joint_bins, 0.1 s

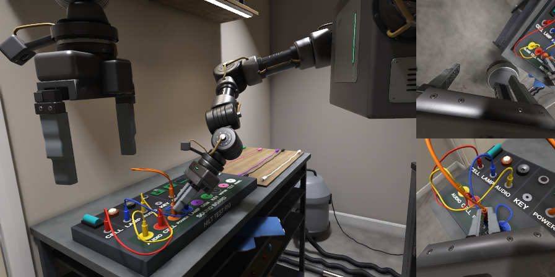R joints 79 3 -120 97 -24 -50 126, 529 79 67, 58 42 -70, 58 -81 0, 11. L joints -48 134 40 108 -65 21 144, 489 401 285, 0 0 -100, 0 -100 0, 110. Torso joints 754. Base. Camera 276 676 364, 26 -95 -19, -97 -25 -5

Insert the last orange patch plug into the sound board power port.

128 127 124 126 131 129 128 0 128 128 128 127 128 128 128 255 128 128 128 128
